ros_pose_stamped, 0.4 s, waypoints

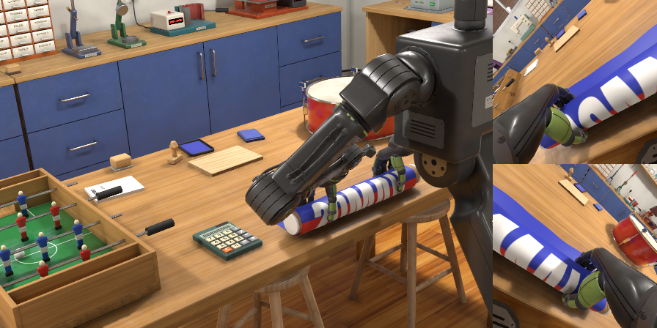R 334 -117 41, 0 1 -100, 100 0 0, 56, tips 15 11 124, 21 82 126, 4 82 126, -13 82 122, -27 81 109. L 340 135 42, 1 1 -100, -100 -1 -1, 56, tips 15 -10 125, 21 -81 126, 4 -82 125, -13 -82 122, -28 -81 109. Base. Camera -843 1207 851, 75 -54 -39, -60 -79 -6
right_pose: {position: {x: 0.3335, y: -0.1171, z: 0.0414}, orientation: {x: -0.705, y: -0.709, z: -0.005, w: 0.002}}
right_gripper: {position: 0.0561}
right_thumb: {thumb_x: 0.0151, thumb_y: 0.0112, thumb_z: 0.1243}
right_index: {index_x: 0.0212, index_y: 0.0823, index_z: 0.1256}
right_middle: {middle_x: 0.0041, middle_y: 0.0823, middle_z: 0.1255}
right_ring: {ring_x: -0.0127, ring_y: 0.0820, ring_z: 0.1219}
right_little: {little_x: -0.0271, little_y: 0.0806, little_z: 0.1094}
left_pose: {position: {x: 0.3399, y: 0.1354, z: 0.0416}, orientation: {x: -0.710, y: 0.704, z: 0.000, w: 0.010}}
left_gripper: {position: 0.0563}
left_thumb: {thumb_x: 0.0150, thumb_y: -0.0100, thumb_z: 0.1245}
left_index: {index_x: 0.0212, index_y: -0.0810, index_z: 0.1255}
left_middle: {middle_x: 0.0038, middle_y: -0.0816, middle_z: 0.1253}
left_ring: {ring_x: -0.0125, ring_y: -0.0823, ring_z: 0.1216}
left_little: {little_x: -0.0276, little_y: -0.0810, little_z: 0.1093}
base: {forward: 0.0000, left: 0.0000, turn_left: 0.000}

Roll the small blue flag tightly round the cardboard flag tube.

right_pose: {position: {x: 0.3334, y: -0.1171, z: 0.0415}, orientation: {x: -0.706, y: -0.708, z: -0.004, w: 0.001}}
right_gripper: {position: 0.0412}
right_thumb: {thumb_x: 0.0157, thumb_y: 0.0243, thumb_z: 0.1234}
right_index: {index_x: 0.0211, index_y: 0.0763, index_z: 0.1252}
right_middle: {middle_x: 0.0041, middle_y: 0.0796, middle_z: 0.1254}
right_ring: {ring_x: -0.0121, ring_y: 0.0796, ring_z: 0.1216}
right_little: {little_x: -0.0272, little_y: 0.0796, little_z: 0.1095}
left_pose: {position: {x: 0.3396, y: 0.1355, z: 0.0410}, orientation: {x: -0.713, y: 0.701, z: 0.001, w: 0.009}}
left_gripper: {position: 0.0413}
left_thumb: {thumb_x: 0.0159, thumb_y: -0.0244, thumb_z: 0.1236}
left_index: {index_x: 0.0210, index_y: -0.0765, index_z: 0.1253}
left_middle: {middle_x: 0.0037, middle_y: -0.0793, middle_z: 0.1249}
left_ring: {ring_x: -0.0120, ring_y: -0.0799, ring_z: 0.1215}
left_little: {little_x: -0.0279, little_y: -0.0792, little_z: 0.1087}
base: {forward: 0.0001, left: 0.0000, turn_left: 0.000}
